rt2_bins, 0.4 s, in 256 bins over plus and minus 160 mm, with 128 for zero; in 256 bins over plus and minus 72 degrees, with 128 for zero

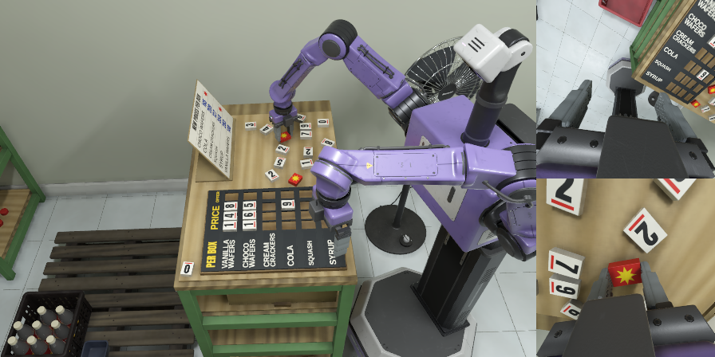R 337 -598 42, 0 0 -100, 99 12 0, 43. L 500 99 404, 0 0 -100, 0 -100 0, 94. Base. Camera 801 624 1262, -20 -63 -75, -93 35 -5

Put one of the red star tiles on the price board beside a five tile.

0 172 173 149 128 128 116 166 128 128 128 128 128 128 0 128 128 128
